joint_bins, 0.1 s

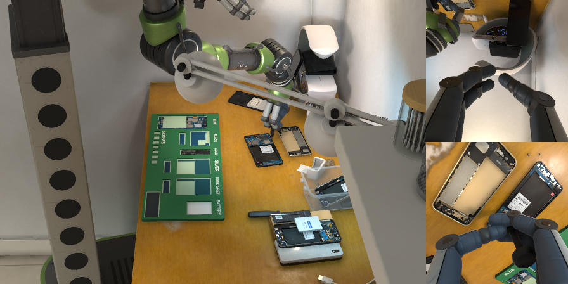R joints -25 5 68 11 -43 159, 460 -34 46, -11 -9 -99, -76 -63 15, 0, tips 0 4 125, 12 -1 128, -12 4 127. L joints -18 -31 128 -46 -57 -60, 438 165 302, 71 -29 -64, 35 94 -4, 4, tips 0 11 146, 12 -10 147, -12 -10 147. Torso joints 792. Base. Camera -116 -1398 1054, 23 78 -58, 96 -28 0

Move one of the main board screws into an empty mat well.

130 129 126 152 120 81 0 128 128 128 128 128 128 128 128 128 128 128 128 128 128 128 9 128 128 128 128 128 128 128 128 128 128 128 128 128
